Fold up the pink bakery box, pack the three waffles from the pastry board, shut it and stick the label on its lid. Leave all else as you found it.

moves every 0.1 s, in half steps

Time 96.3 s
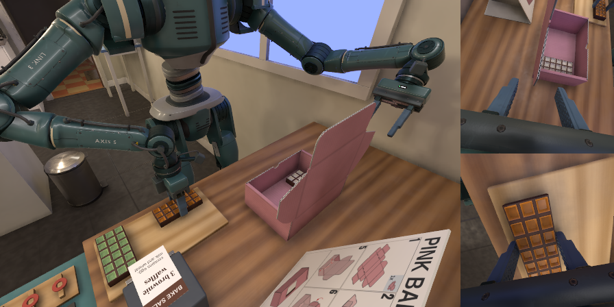C538 R457627349505600493562491422056e384548340 L592582373449577460439500579058e570554450

R506472499500502500500
R516446499500510500497
R545436499498528500496
R573438500498544500509
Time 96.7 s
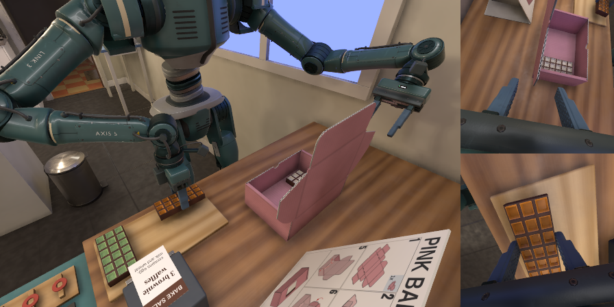C538 R462617349505600492553491416054e387548338 L592581373449577460439500579058e570554450

R588440499500552500500
R567456499500540500500
R531480500500518500500
hold
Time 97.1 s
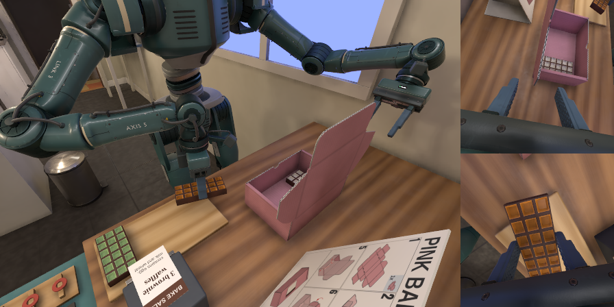C538 R475608349502600492528491404056e400556336 L592582373449577461439500579058e570554450

hold
R549478499500528500500
R596460498498558500500
R610468499498566500500e624526500
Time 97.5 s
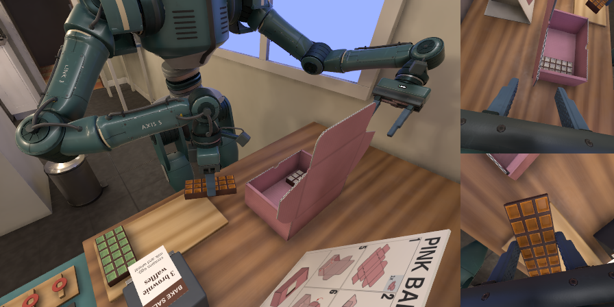C538 R485604348500600491507491401056e412560336 L592581373449577460439500579058e570554450

R600486499498562500500e613498494
R596496498498560500500e605486494
R598500499498560498500e602482502
R598502499498560498500e597488515
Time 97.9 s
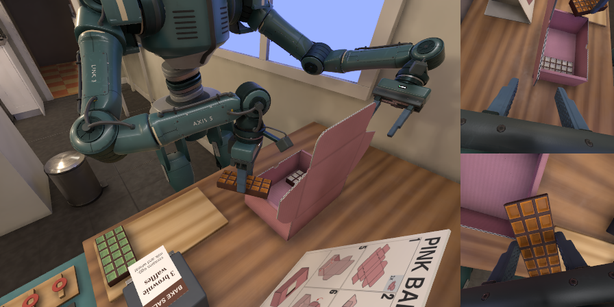C538 R507602348496600492461491408056e436558336 L592582373449577461439500579058e570554450

R596502498498560498500e596496529
R596502498498562500500e595496537
R590502499498556500500
R557502501498534498500
